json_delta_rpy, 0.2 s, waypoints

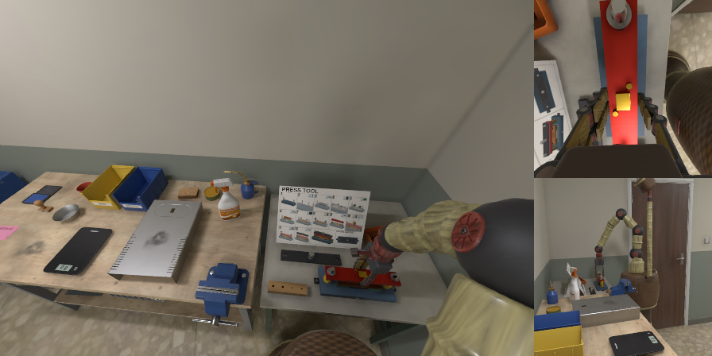R 373 -170 955, 0 0 -100, -100 4 0, 49. Base. Camera 57 194 1753, 73 3 -68, 5 -100 0

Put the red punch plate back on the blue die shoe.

{"arm": {"position": {"x": 0.2, "y": -0.3, "z": -0.5}, "grip": 0.49}, "base": {"forward": 0.1, "left": -0.1, "turn_left": 0.0}}
